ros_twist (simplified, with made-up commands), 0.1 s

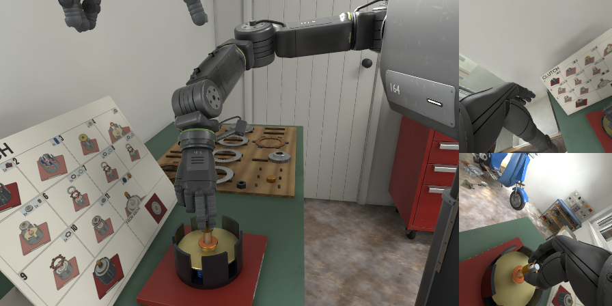R 503 86 110, 3 1 -100, 1 100 1, 15, tips 14 25 105, 20 52 106, 5 52 106, -9 36 47, -18 35 43. L 539 224 420, 0 0 -100, -100 0 0, 81, tips 13 10 103, 18 -89 104, 3 -90 105, -11 -90 102, -24 -88 86. Base. Camera 477 526 410, -4 -92 -38, -100 5 -3

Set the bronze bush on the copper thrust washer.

right_twist: {linear: {x: -0.001, y: 0.002, z: -0.042}, angular: {x: 0.00, y: 0.00, z: 0.00}}
right_gripper: {position: 0.001}
right_thumb: {thumb_x: 0.000, thumb_y: 0.000, thumb_z: 0.000}
right_index: {index_x: 0.000, index_y: 0.000, index_z: 0.000}
right_middle: {middle_x: 0.000, middle_y: 0.000, middle_z: 0.000}
right_ring: {ring_x: 0.000, ring_y: 0.000, ring_z: 0.000}
right_little: {little_x: 0.000, little_y: 0.000, little_z: 0.000}
left_twist: {linear: {x: 0.000, y: 0.000, z: 0.000}, angular: {x: 0.00, y: 0.00, z: 0.00}}
left_gripper: {position: 0.081}
left_thumb: {thumb_x: 0.000, thumb_y: 0.000, thumb_z: 0.000}
left_index: {index_x: 0.000, index_y: 0.000, index_z: 0.000}
left_middle: {middle_x: 0.000, middle_y: 0.000, middle_z: 0.000}
left_ring: {ring_x: 0.000, ring_y: 0.000, ring_z: 0.000}
left_little: {little_x: 0.000, little_y: 0.000, little_z: 0.000}
cmd_vel: {linear: {x: 0.000, y: 0.000}, angular: {z: 0.00}}
